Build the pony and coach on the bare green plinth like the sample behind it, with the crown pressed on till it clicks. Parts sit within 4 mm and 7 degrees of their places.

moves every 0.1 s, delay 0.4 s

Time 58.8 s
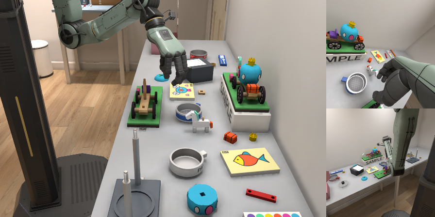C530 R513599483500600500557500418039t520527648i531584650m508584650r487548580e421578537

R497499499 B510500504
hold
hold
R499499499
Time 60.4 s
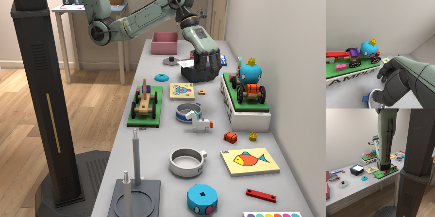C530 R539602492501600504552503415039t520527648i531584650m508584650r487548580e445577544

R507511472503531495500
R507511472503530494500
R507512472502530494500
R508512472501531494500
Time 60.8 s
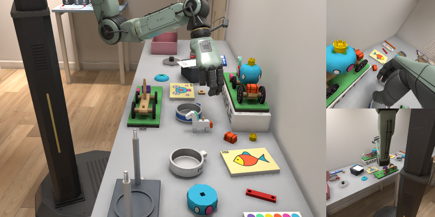C530 R543607478510599510508509401039t520527648i531584650m508584650r487548580e456574537

R509514470500530493500
R509517469500527494500
R506518478500518496500
R504517488499509498500
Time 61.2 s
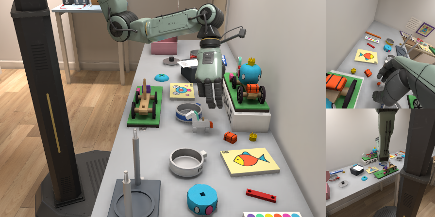C530 R547613465523597508464516408039t520527648i531584650m508584650r487548580e466569530

R501510496
R500502500
hold
hold
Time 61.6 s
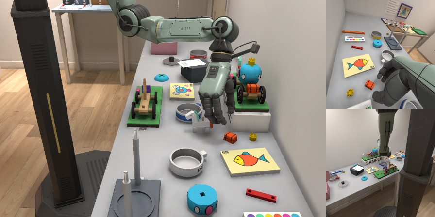C530 R551619453532595499435521427039t520527648i531584650m508584650r487548580e476562523

R503506497
R507513494
R509519492
R509522492501500499500
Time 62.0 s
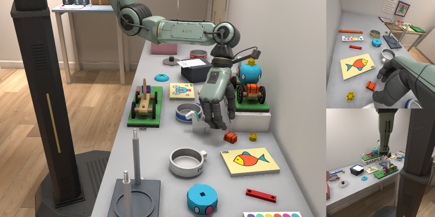C530 R552622452533594496432521430039t520527648i531584650m508584650r487548580e477561522

R505519495
R501513499500500500500
R499506501
hold
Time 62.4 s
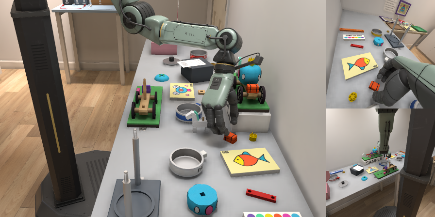C530 R554626450532595496432521430039t520527648i531584650m508584650r487548580e480558520

Rm500502501
hold
Rt500501500i500499500m500500501
Rt500505500i500496500m500497501
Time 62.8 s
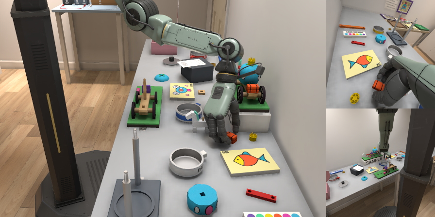C530 R555633448533594497432521430038t520527648i531584650m508583649r487548580e483556518

hold
Rt500504500i500496500m500496500
R501502501t500504500i500496500m500496500
Ri500496500m500496501
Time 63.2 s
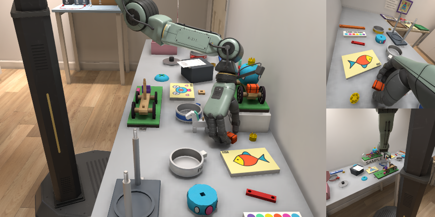C530 R555633448533594497432521430037t520528648i531584650m508583649r487548580e483556518

Rt499504500i500496500m500497501
Rt499504500i500496500m500497501
Rt500499500i500496500m500502500
Rt500503499i499500500m500499500
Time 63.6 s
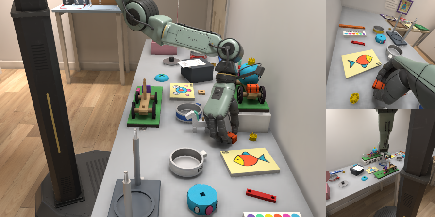C530 R555634448533594497432521430027t520533648i531579650m508578649r487548580e483556518

Rt501507498i499499499m500498499r500500497
Rt501508498r500500496
R500499501m499497500
R500491501i500497499r500500497
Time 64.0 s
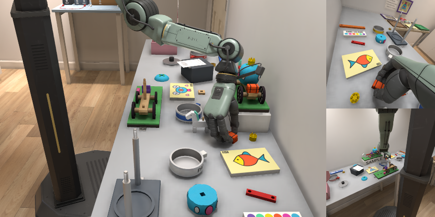C530 R555634448533594497432521430023t519533649i531575650m508575649r487548580e483556518

R498481500t500505499m500497499r500500497
R490473499500498500500t500504500i500497500r500500497
R479473497500496500500i500498500r500501497
R466479493500493500500t500505499
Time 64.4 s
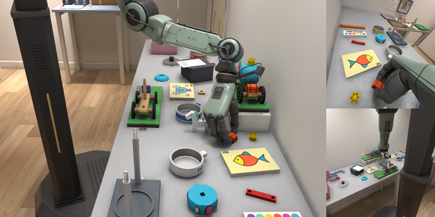C530 R555634448533594497432521430021t520536648i530576650m508575650r487548576e483556518

R457485490500491500500t500507498i500497499m499496499r500501498
R451489490500488500500r500501498
R449490493500486500500r500501498
R447490500500486500500
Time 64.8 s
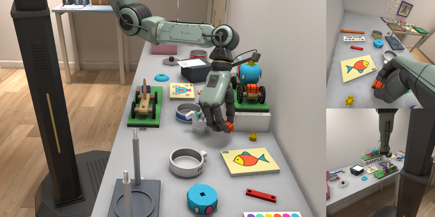C530 R549622447533594498435521427021t520535649i531576650m509575650r487549572e477561520

R447490506500485500500
R449490514500484500500
R452490520500484500500
R456490526500485501500
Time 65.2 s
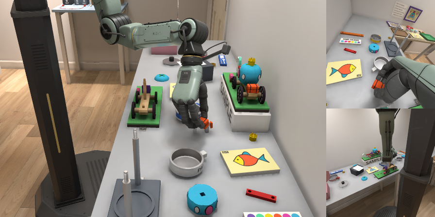C530 R528617444533594505450522416021t519535648i531576650m508575650r487550570e459570525

R459490531500485501500
R464491537500486500500
R468493541501488500500
R473499538501490500500
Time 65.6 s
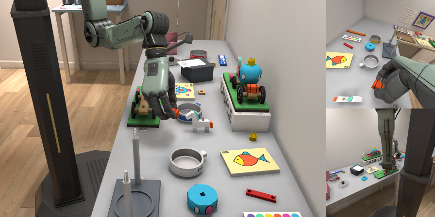C530 R506612451531594512471521407021t519535648i531576650m508575650r487550569e441577536

R477507532501492500500
R485514520501495501500
R493519509t501504500
R498515502r500500501
